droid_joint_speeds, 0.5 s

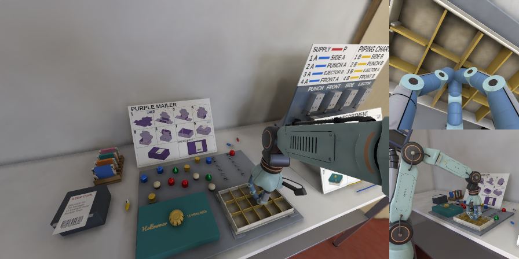R joints 3 -1 110 1 59 -111, 394 -22 901, -1 0 -100, -29 96 0, 0, tips 0 -8 146, 5 5 146, -6 5 146. Torso joints 96. Base. Camera 88 210 1367, 86 0 -51, 0 -100 0

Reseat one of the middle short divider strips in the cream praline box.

[0.00, -0.01, -0.01, 0.00, 0.02, 0.00, 0.94, 0.000, 0.000, 0.000, 0.000, 0.000, 0.000, 0.000, 0.000, 0.000, 0.000, 0.000, 0.000, 0.000]
